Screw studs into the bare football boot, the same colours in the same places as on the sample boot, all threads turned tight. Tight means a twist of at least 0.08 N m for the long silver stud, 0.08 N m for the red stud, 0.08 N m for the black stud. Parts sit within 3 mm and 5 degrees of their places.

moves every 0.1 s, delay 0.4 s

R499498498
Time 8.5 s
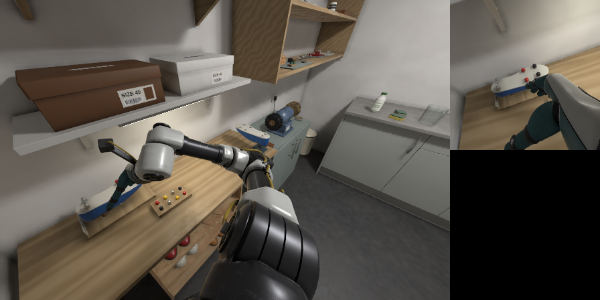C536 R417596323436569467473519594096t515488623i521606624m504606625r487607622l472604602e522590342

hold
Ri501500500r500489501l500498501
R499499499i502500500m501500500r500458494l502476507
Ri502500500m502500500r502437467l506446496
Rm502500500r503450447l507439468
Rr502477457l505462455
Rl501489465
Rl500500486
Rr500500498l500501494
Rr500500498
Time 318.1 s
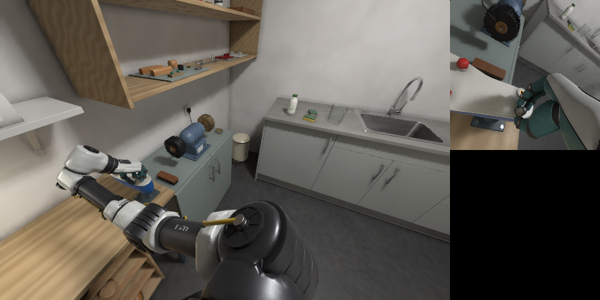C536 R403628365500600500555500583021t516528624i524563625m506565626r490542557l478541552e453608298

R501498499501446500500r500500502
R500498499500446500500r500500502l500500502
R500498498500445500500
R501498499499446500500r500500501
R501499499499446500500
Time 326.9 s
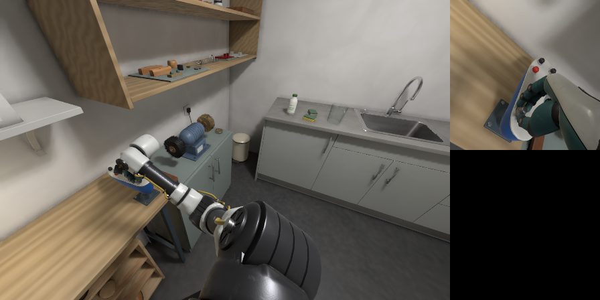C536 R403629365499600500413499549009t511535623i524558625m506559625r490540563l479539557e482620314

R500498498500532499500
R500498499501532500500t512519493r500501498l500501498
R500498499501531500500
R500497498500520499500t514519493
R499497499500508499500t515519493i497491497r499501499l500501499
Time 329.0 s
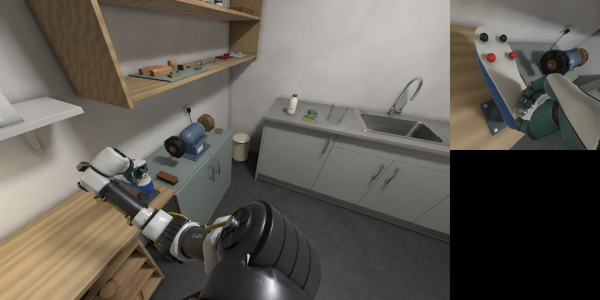C536 R403628365500600501485499599022t514528625i524565625m507565625r490540563l479539557e464618299

R502498499500443500500r500500501l500500501
R501497499500443501500
R500498498499443501500
R499497495501451503500
R495494490506471508500
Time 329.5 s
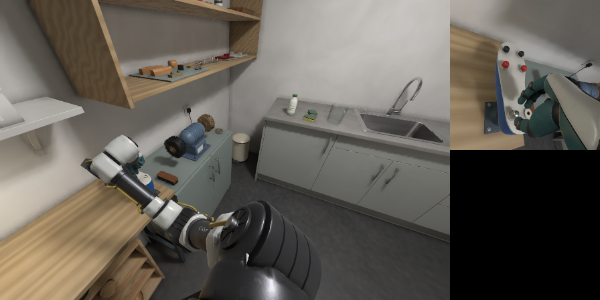C536 R403621365500600501432500573022t515529625i524565625m507565625r490540565l478539559e474618310

R492493484510488513500
R491493481512496515500
R491493482512497516500
R491493483512497516500
R489494483512497516500
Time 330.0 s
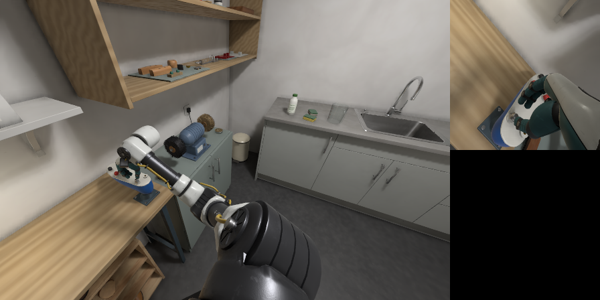C537 R401620362490599508402489515022t515529625i523565625m507565625r490540566l478539559e487616320

R486494479511496515500
R481495473510495514500
R473496466507493510500
R467500461504492506500
R464508459501491503500
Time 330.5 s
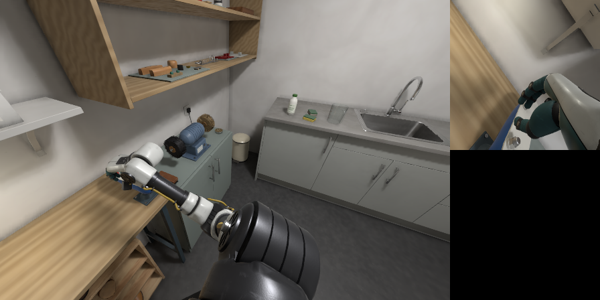C536 R394617355463589527408461504022t515529625i523565625m507565625r490540566l478539559e493625311

R471514466500492501500
R485509481
R496502494
hold
hold
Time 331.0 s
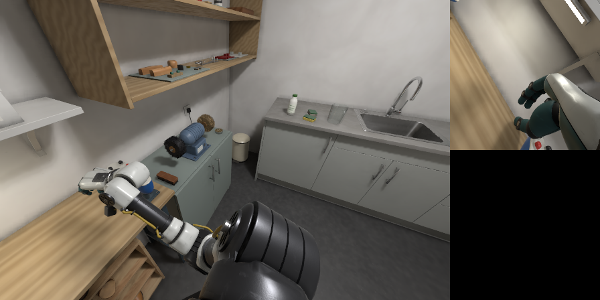C536 R378619337450583527413451489022t515529625i523565625m507565625r490540566l478539559e481630293

hold
B501503506
B502510520
B504518536
R498498496500500500500 B506526551
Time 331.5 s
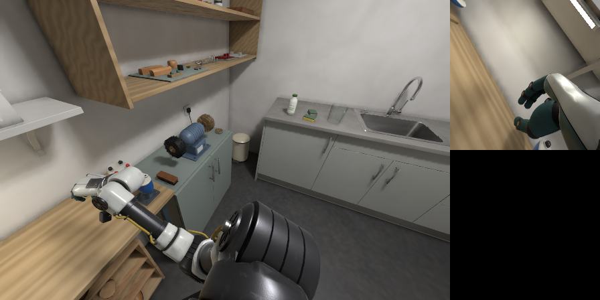C536 R377620336450583526414451488022t515529625i523565625m507565625r490540566l478539559e479630291

B507531561
B508535570
B508536571
B507536570
B506532563
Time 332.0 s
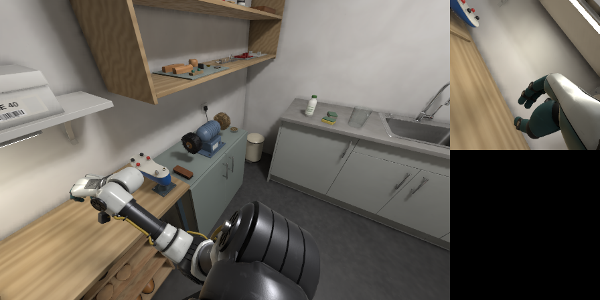C537 R376620335449582525414451488022t515528625i523565625m507565625r490540566l478539559e479630290

B505526554
B504519540
B503511523
hold
hold
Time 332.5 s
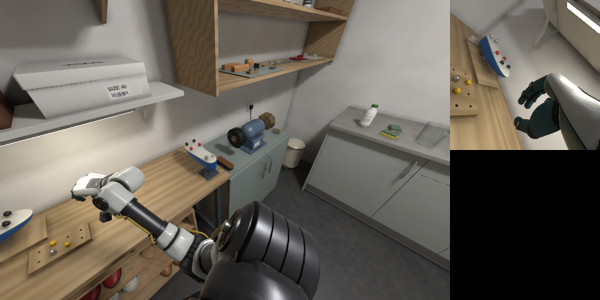C536 R377620336450583526414451488022t515528625i523565625m507565625r490540566l478539559e481631292

hold
hold
hold
R499498496
hold
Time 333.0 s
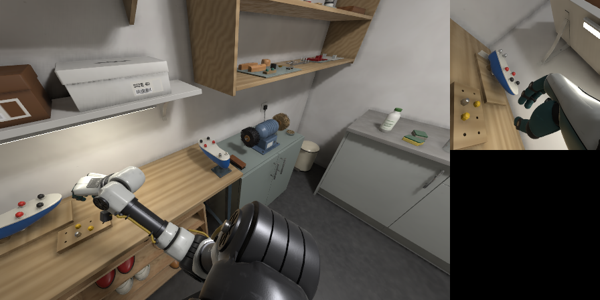C536 R377620336450583525414451489022t515528625i523565625m507565625r490540566l478539559e480630291

hold
hold
R492508494497500494500
R482518489494500488500
R477524485493500485500
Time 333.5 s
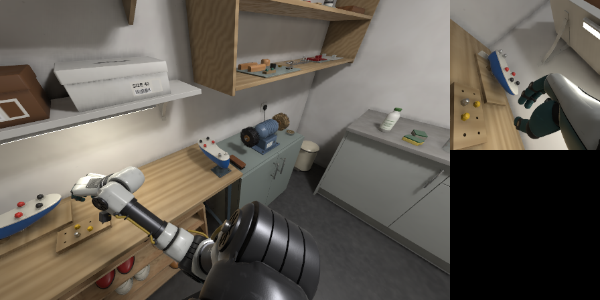C536 R377620336450583526414451489022t515528625i523565625m507565625r490540566l478539559e480630292

R477524486493500485500
R478524487493500485500
R479523488493500485500
R479524487493501486500
R478524487492501486500
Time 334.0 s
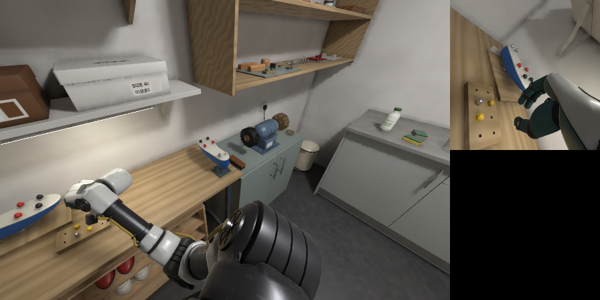C536 R369630331466592517406467492022t515528625i523565625m507565625r490540566l478539559e468626287

R478524487492500486500
R480522488494500486500
R487514491496500491500
hold
hold
